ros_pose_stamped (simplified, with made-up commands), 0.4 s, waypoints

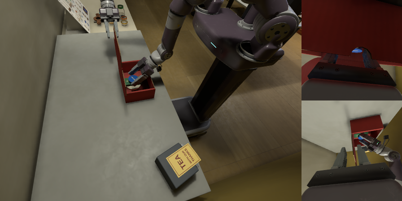R 579 -200 194, 0 71 -71, -100 -2 -2, 34. L 515 0 56, 72 0 -69, 0 100 1, 72. Base. Camera 615 531 615, -23 -53 -81, -96 27 9
right_pose: {position: {x: 0.5795, y: -0.1999, z: 0.1939}, orientation: {x: -0.661, y: 0.645, z: 0.266, w: 0.276}}
right_gripper: {position: 0.0340}
left_pose: {position: {x: 0.5151, y: 0.0000, z: 0.0563}, orientation: {x: 0.003, y: 0.919, z: 0.003, w: 0.393}}
left_gripper: {position: 0.0725}
base: {forward: 0.0000, left: 0.0000, turn_left: 0.000}

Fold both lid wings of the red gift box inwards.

right_pose: {position: {x: 0.5797, y: -0.1999, z: 0.1937}, orientation: {x: -0.661, y: 0.646, z: 0.265, w: 0.275}}
left_pose: {position: {x: 0.5050, y: 0.0022, z: 0.0986}, orientation: {x: 0.004, y: 0.919, z: 0.001, w: 0.393}}
base: {forward: 0.0002, left: 0.0003, turn_left: 0.000}
